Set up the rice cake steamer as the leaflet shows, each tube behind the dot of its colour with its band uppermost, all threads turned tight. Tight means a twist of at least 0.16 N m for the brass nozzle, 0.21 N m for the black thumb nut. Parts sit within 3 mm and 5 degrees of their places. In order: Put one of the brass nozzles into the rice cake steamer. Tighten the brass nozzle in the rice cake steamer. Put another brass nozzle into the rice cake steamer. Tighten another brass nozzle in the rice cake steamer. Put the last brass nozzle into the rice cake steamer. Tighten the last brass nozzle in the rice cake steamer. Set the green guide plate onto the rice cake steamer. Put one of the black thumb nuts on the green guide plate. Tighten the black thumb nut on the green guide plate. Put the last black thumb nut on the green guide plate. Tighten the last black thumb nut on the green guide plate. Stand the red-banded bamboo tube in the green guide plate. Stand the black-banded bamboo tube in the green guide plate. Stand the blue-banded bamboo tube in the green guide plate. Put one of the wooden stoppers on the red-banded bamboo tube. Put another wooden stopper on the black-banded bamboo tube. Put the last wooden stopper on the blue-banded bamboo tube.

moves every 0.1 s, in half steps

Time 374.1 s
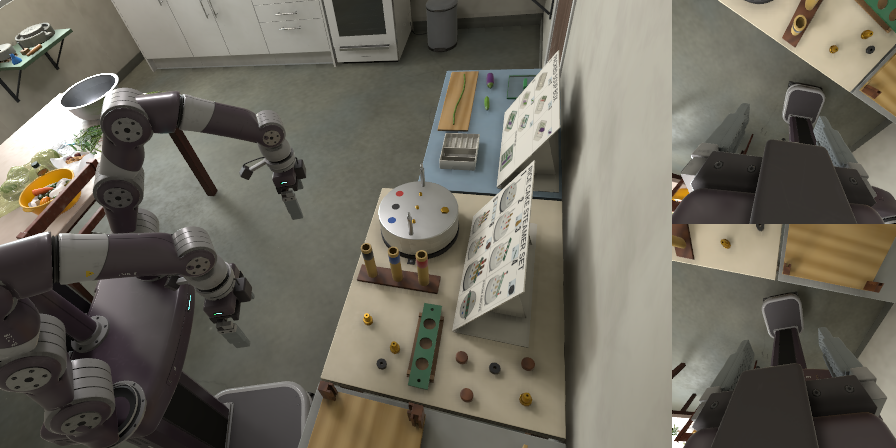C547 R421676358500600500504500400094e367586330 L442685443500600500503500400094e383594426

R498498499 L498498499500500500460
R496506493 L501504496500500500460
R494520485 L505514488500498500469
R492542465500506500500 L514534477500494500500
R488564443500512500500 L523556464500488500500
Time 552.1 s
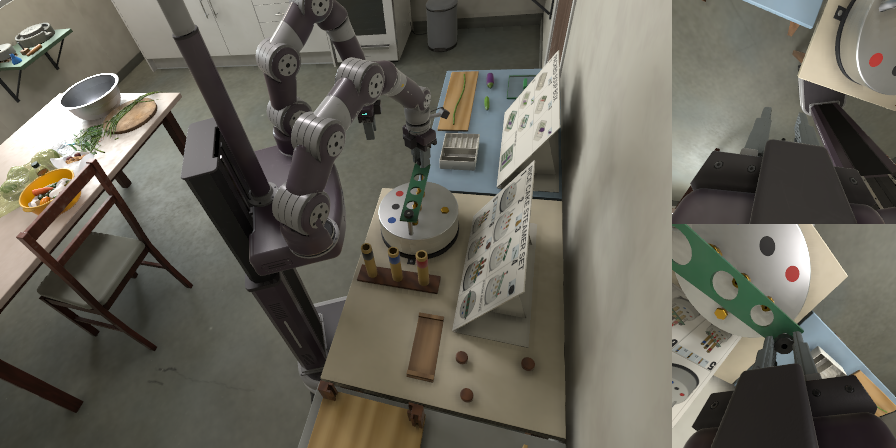C547 R527725507501600499442501581026e493623467 L492722547500600500481500402036e469600532

R499510498
R499508496
R497506497
R498504499
hold
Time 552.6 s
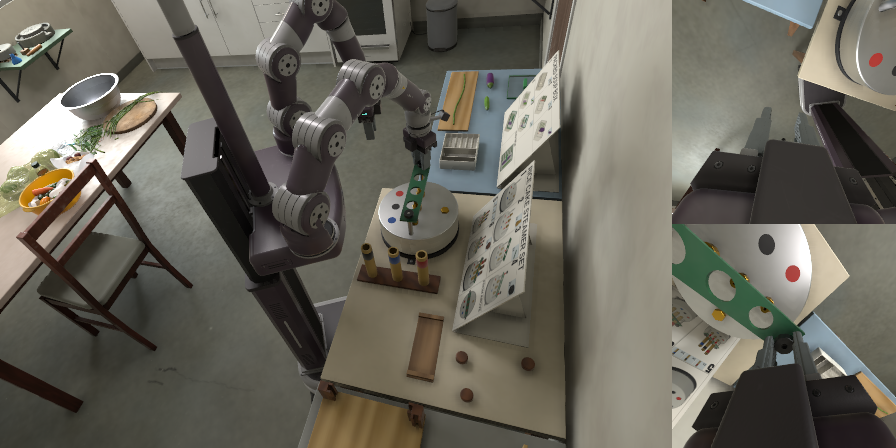C547 R527727507501600500442501581026e493625467 L492722547500600500481500402036e469600532

hold
hold
R498504499500548500500
R498504499502598499500
R498504499502618499500
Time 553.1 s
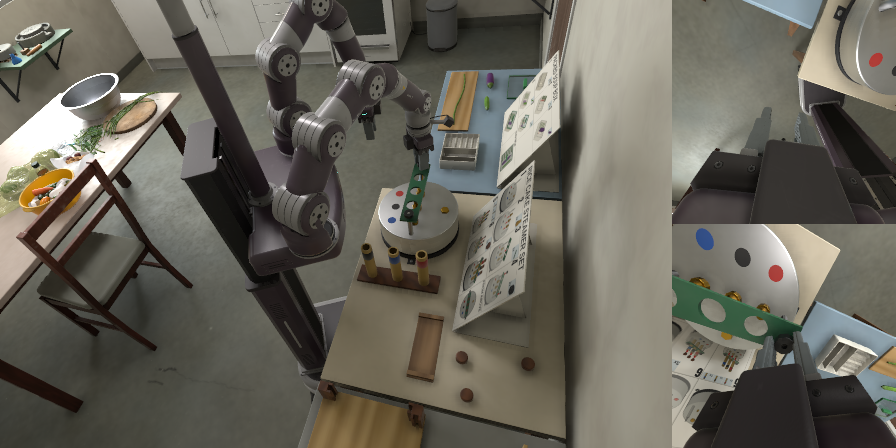C547 R527727507501600500484500599026e494625467 L492722547500600500481500402036e469601532

R498504499500620500500
R498504499500620500500
R498504499502620499500
R498504501502620499500
R498504501502620499500
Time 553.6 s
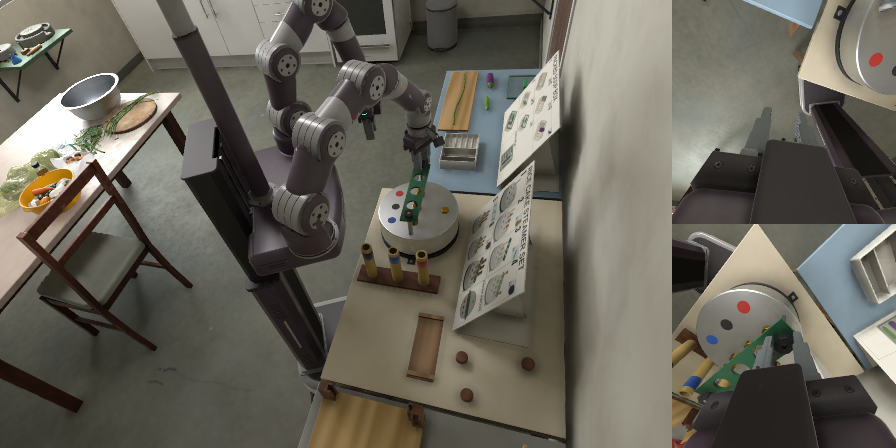C547 R527727507500600500582500557026e494625467 L492722547500600500481500402036e469601532

R498504501502620499500
R498504501502620499500
R498504501501620498500
R498504501501620498500
R498504501502620499500
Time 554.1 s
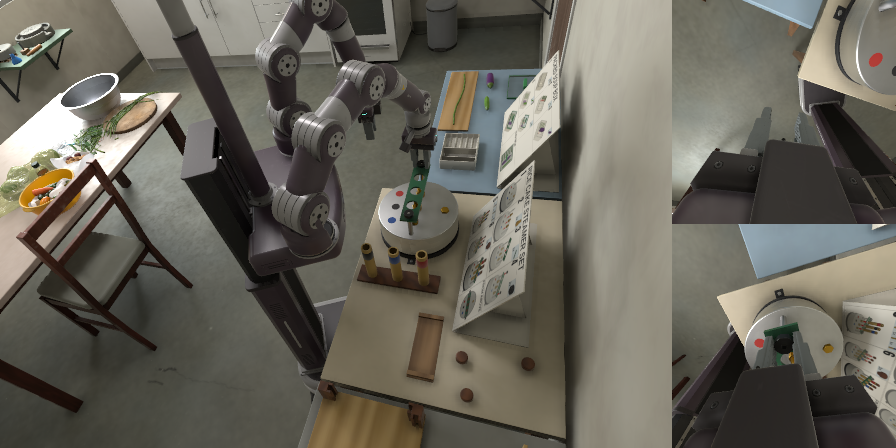C547 R527728507501600500587499451026e493625467 L492722547500600500481500402036e469601532

R500504500502620499500
R500504500502620499500
R500504500502620499500
R500504500502620499500
R500504500501620498500
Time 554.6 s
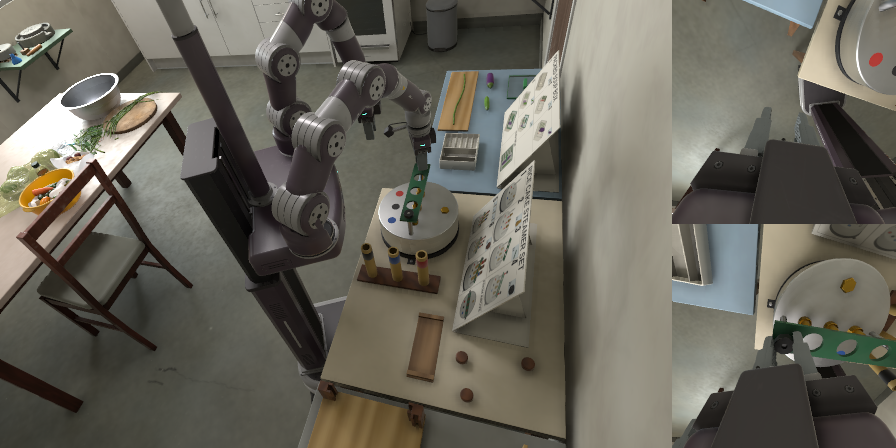C547 R527728507500600500494500400026e494625467 L492722547500600500481500402036e469600532

R500504500501620498500
R499504498502620499500
R499504498502620499500
R499504498501620498500
R499504498501620498500
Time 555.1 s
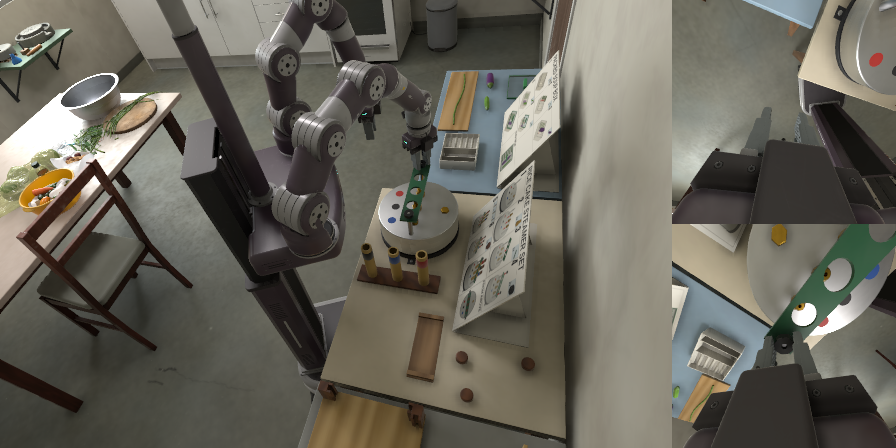C547 R527728507500600500408500461026e494625467 L492722547500600500481500402036e469600532

R499504498501620498500
R499504498501622498500
R499504498501604498510
R498504499500520500500
R498504499500432500500
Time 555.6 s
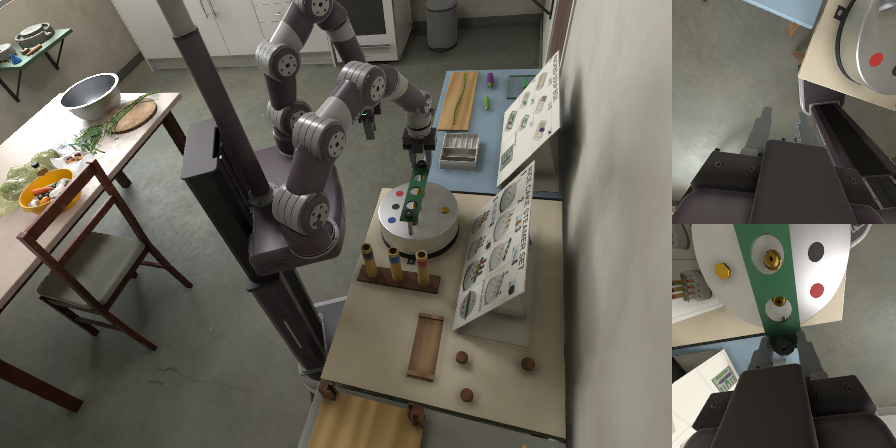C547 R527729507500600500402500522036e494626467 L492722548500600500481500402036e469601532

R499498498502390499500
R499496496500380500500
R497498497500380500500
R498498499500380500500
R499498498500382500500
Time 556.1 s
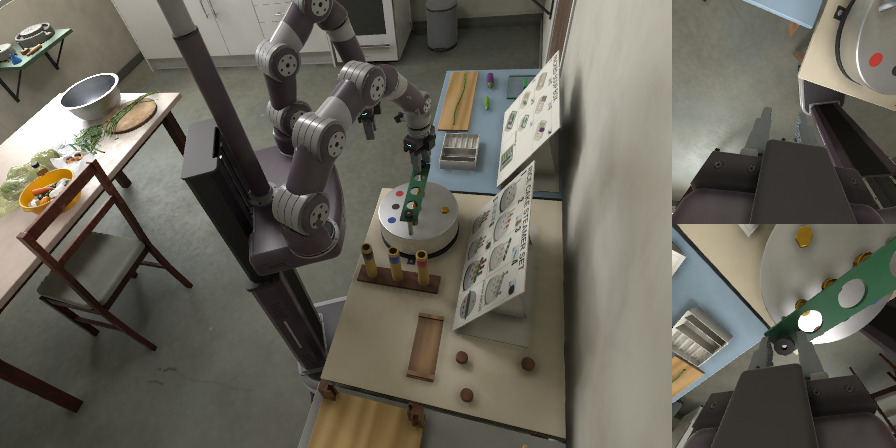C547 R527728507500600500438500422036e494625467 L492722547500600500481500402036e469600532

R499498498500382500500
R499498498500382500500
R498498499498380501500
R497498497498380501500
R499498496500382500500
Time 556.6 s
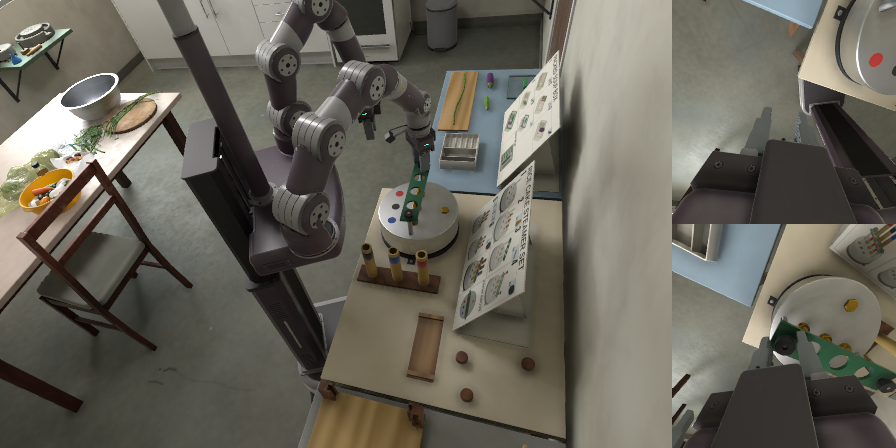C547 R527728507501600500543500410036e493625467 L492722547500600500481500402036e469600532

R499498498501382502500
R498498499498382501500
R498500499498380501500
R497500497500380500500
R499498496500382500500
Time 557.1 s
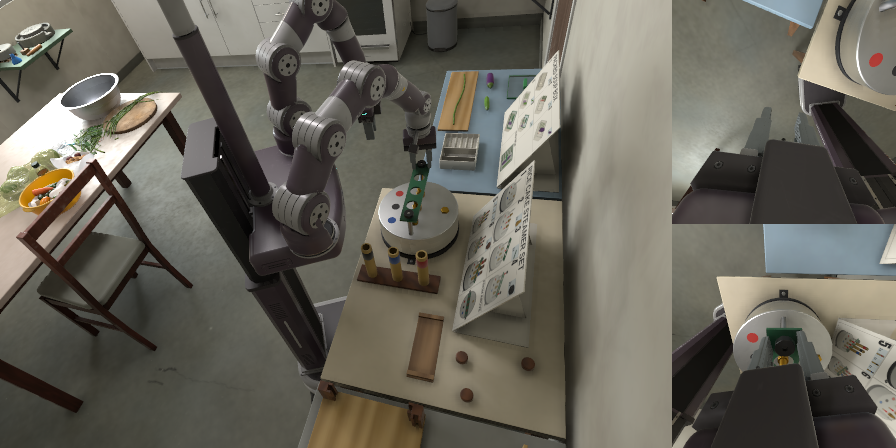C547 R527729507500600500600500500036e494625467 L492722548500600500481500402036e469600532

R499498496500382500500
R499498498500380500500
R499498498500380500500
R498498499500382500500
R498498499500382500500
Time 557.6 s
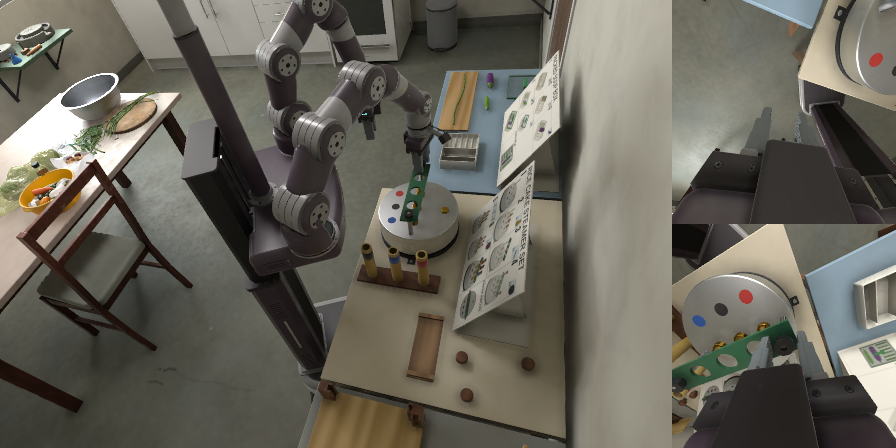C547 R527728507500600500544500590036e494625467 L492722547500600500481500402036e469600532

R498498499500380500500
R499498496500380500500
R499498496500382500500
R499498498500398500463
R498498499500480500500
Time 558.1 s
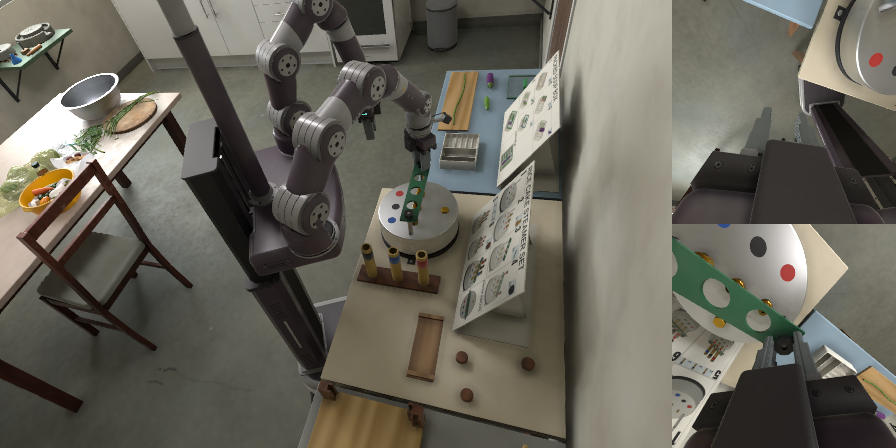C547 R527728507500600500449500586027e494625467 L492722547500600500481500402036e469600532

R498498499500570500500
R498500499500612500500
R498500499501620498500
R498500499499622498500
R498500499500620500500
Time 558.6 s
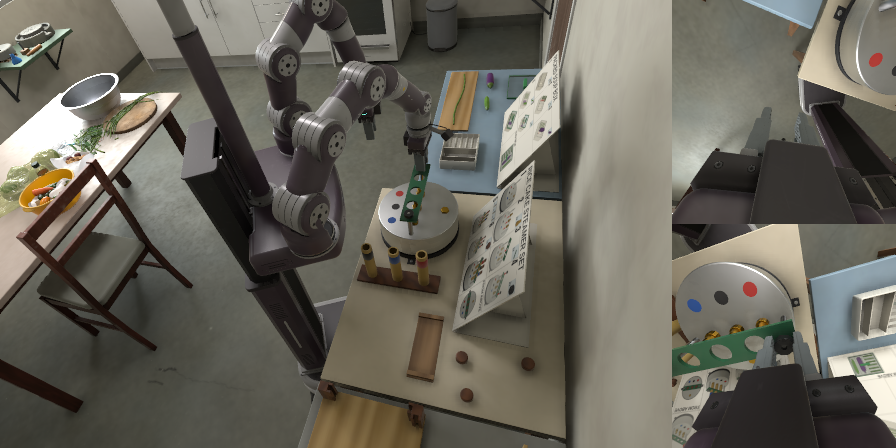C547 R527728507500600500548500588026e494626467 L492722547500600500481500402036e469600532

R498500499502620499500
R498500501502620499500
R498500501502620499500
R498500501502620499500
R498500501502620499500
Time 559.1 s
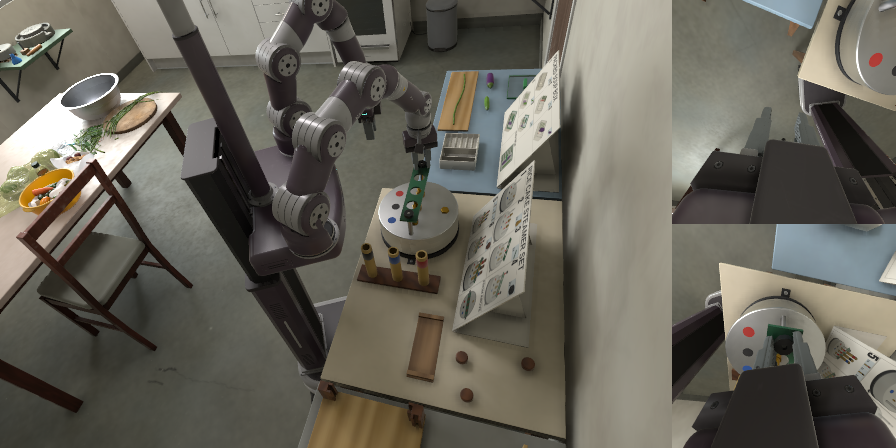C547 R527728507500600500600500494026e494626467 L492722547500600500481500402036e469600532

R498500501501620498500
R498500501501620498500
R500500500501620498500
R500498500501618498500
R500498500501620498500
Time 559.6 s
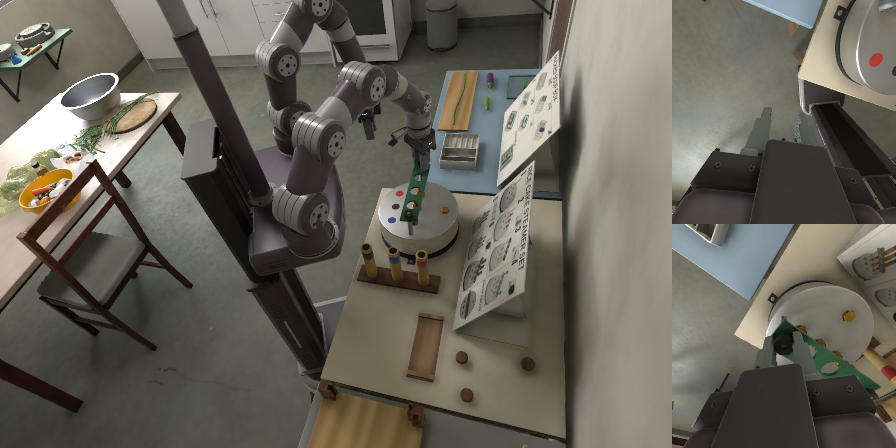C547 R527729507500600500539500408026e494626467 L492722547500600500481500402036e469601532

R500498500501620498500
R500498500501620498500
R500498500501620498500
R500500500501620498500
R499500498501618498500
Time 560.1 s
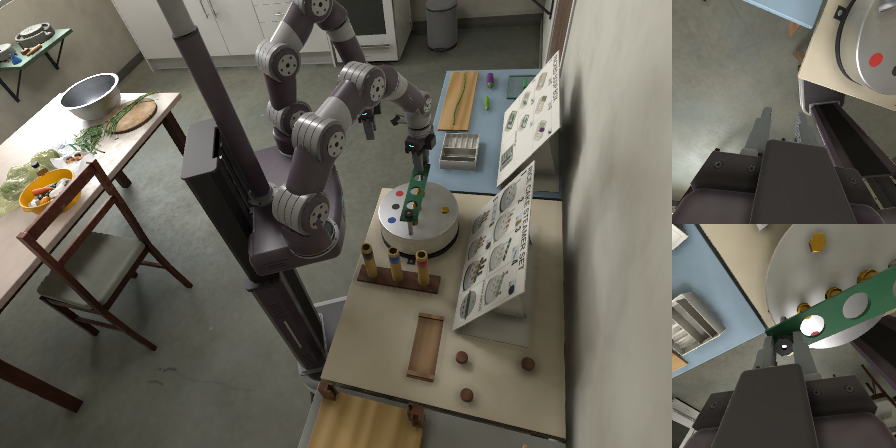C547 R527729507500600500433500426026e494626467 L492722547500600500481500402036e469600532

R499500498501618498500
R499500498502618499500
R499500498501620498500
R499500498501620498500
R499498498501610498500
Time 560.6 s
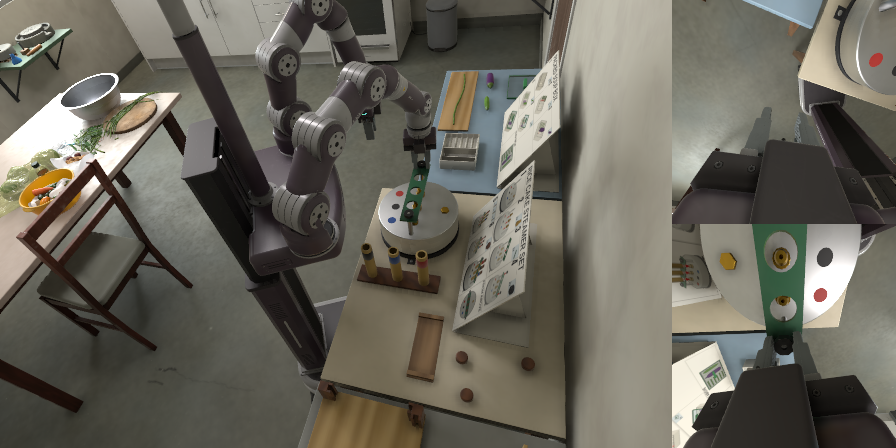C547 R527729507500600500404500527026e494626467 L492722547500600500481500402036e469600532

R499498498501570498500
hold
R498498499499504498500
hold
hold
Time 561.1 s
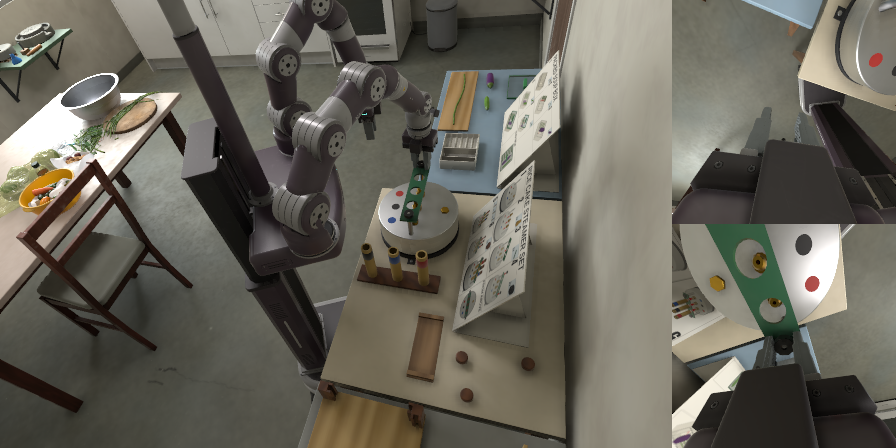C547 R527729507500600500412500547026e494626467 L492722547500600500481500402036e469600532

R498498499500450500510
R498498499500400500500
R499498498500382500500
R499498496500380500500
R499500496500380500500
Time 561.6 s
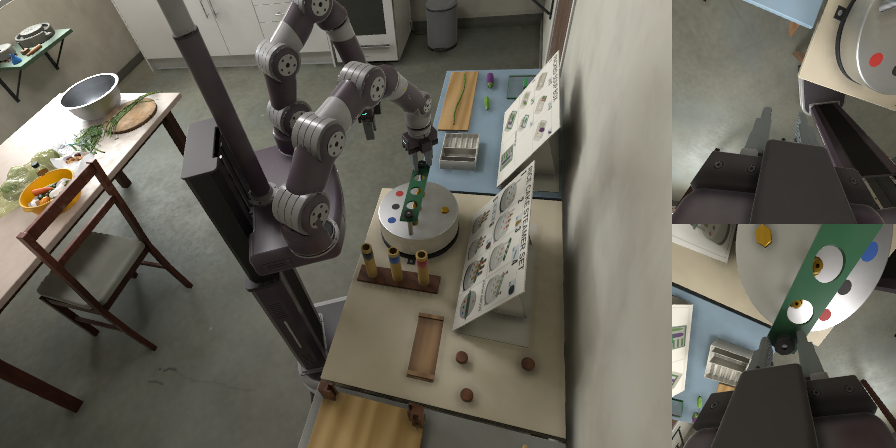C547 R527729507500600500410500457036e494626467 L492722547500600500481500402036e469600532

R499500496500380500500
R498498499500382500500
R498498499498382501500
R498498499498380501500
R499498496500380500500
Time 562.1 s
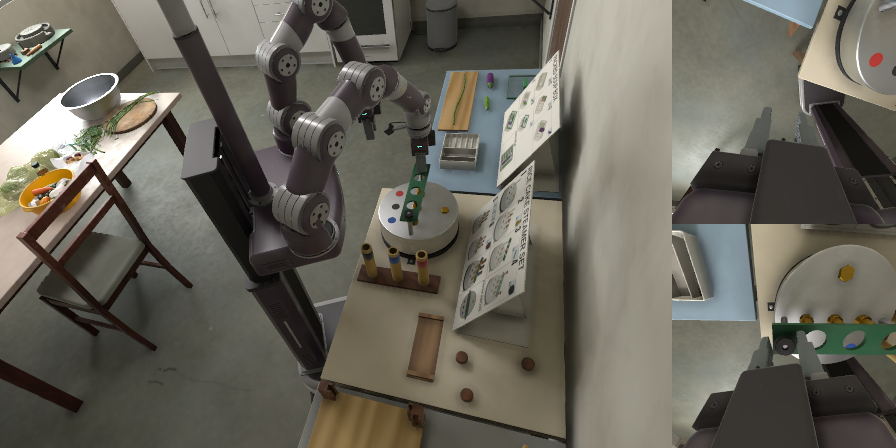C547 R527729507501600500500500400036e493626467 L492722547500600500481500402036e469600532

R499498496500382500500
R499498496498382501500
R498498499498382501500
R498498499501380502500
R499498498501380502500
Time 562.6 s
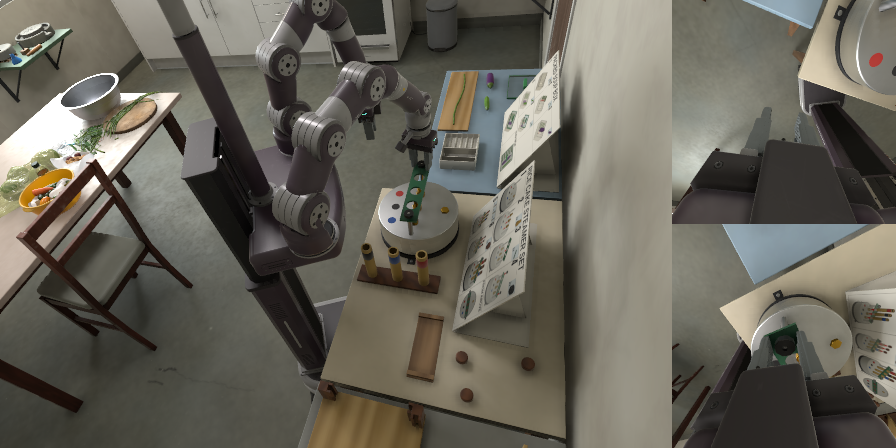C547 R527729507500600500590500457036e494626467 L492722547500600500481500402036e469600532

R499498498500382500500
R498498499499382498500
R497498497500382500500
R497498497498380501500
R499498498500380500500
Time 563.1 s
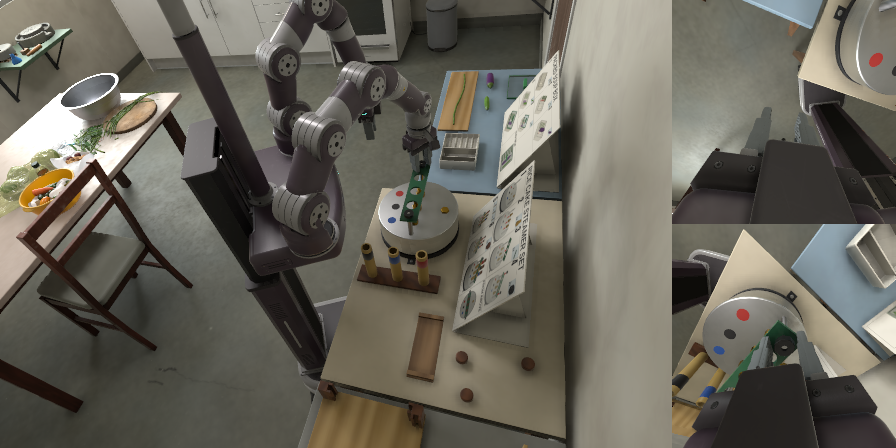C547 R527729507500600500578500562036e494626467 L492722547500600500481500402036e469600532

R499498498500382500500
R499498498500382500500
R498498499500382500500
R497498497500380500500
R499498496500380500500
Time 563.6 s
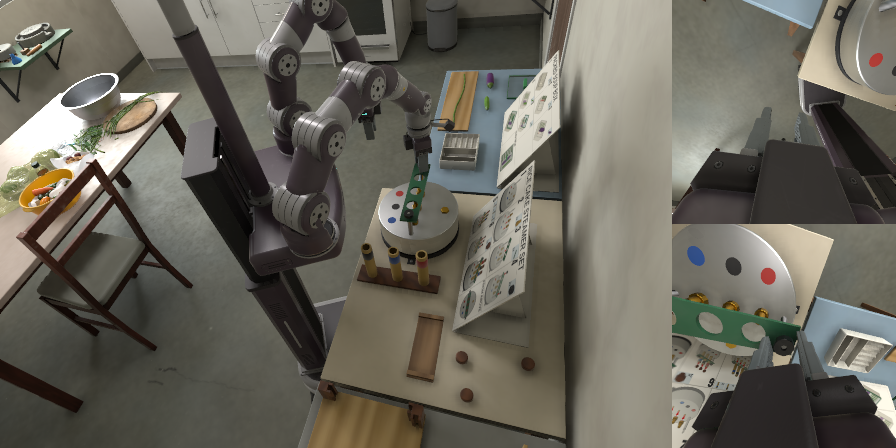C547 R527729507500600500477500597036e494626467 L492722547500600500481500402036e469600532

R499498498500398500463
R499498498500482500500
R498498499502570499500
R498500499502612499500
R498500499500620500500
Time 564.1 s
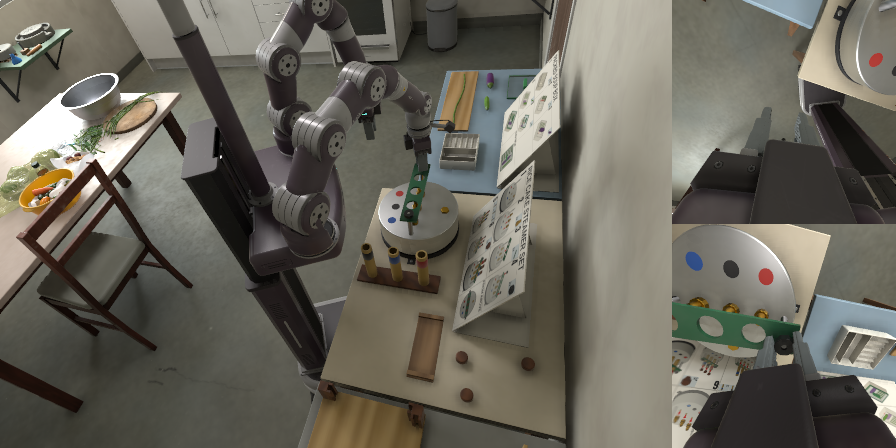C547 R527729507500600500506500600026e494626467 L492722547500600500481500402036e469600532

R498500499500620500500
R498500499501618498500
R498500499501618498500
R498500501500620500500
R498500501502620499500
